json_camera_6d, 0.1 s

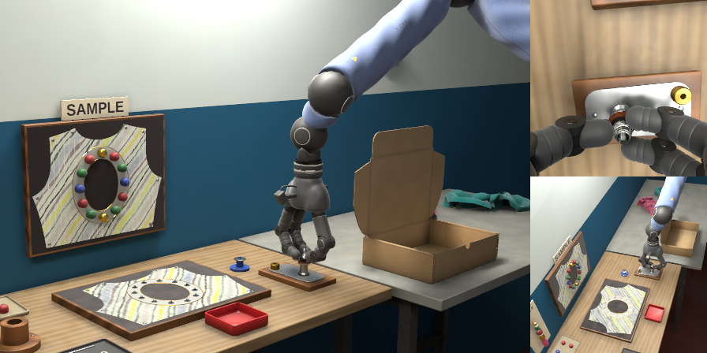R 85 172 1613, -2 98 19, -59 -16 79, 8, tips 0 -16 159, 15 15 160, -15 14 161. Camera 526, 2 -98 -19
{"arm": {"position": [0.085, 0.172, 1.613], "rotation": [-0.805, 0.098, -0.585, -0.593, -0.164, 0.788], "gripper": 0.008, "thumb": [0.000, -0.016, 0.159], "index": [0.015, 0.015, 0.160], "middle": [-0.015, 0.014, 0.161]}}

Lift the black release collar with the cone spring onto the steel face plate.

{"arm": {"position": [0.085, 0.171, 1.613], "rotation": [-0.805, 0.099, -0.585, -0.593, -0.164, 0.789], "gripper": 0.000, "thumb": [0.000, -0.014, 0.158], "index": [0.015, 0.012, 0.159], "middle": [-0.015, 0.012, 0.159]}}
